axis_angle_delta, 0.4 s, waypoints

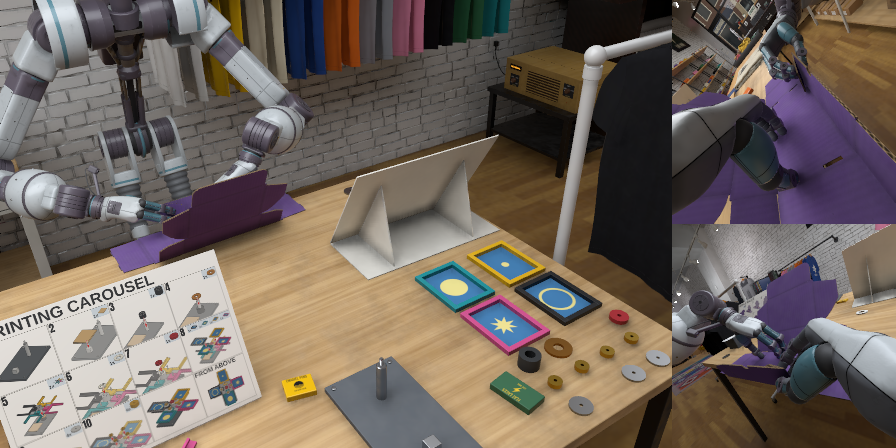R 547 -102 48, -3 86 -51, 95 18 25, 7, tips 21 43 151, 30 71 153, 6 70 152. L 652 52 23, 22 -4 -97, -7 100 -5, 68, tips 21 -14 153, 30 -103 154, 6 -102 154. Base. Camera 2092 -445 907, -74 43 -52, 52 85 -4

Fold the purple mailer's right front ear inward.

right position: 0.2 -0.2 -0.2; rotation: 0.03 0.27 0.96 0.6; gripper: 3.4; thumb: 0.0 -1.5 0.2; index: 0.0 1.7 0.1; middle: 0.0 1.6 0.2
left position: 0.0 0.0 -1.5; rotation: 0.95 0.24 0.20 1.1; gripper: 5.3; thumb: 0.4 -0.4 0.0; index: 0.1 0.2 0.1; middle: 0.0 0.0 0.1
base: 0.0 0.0 0.0
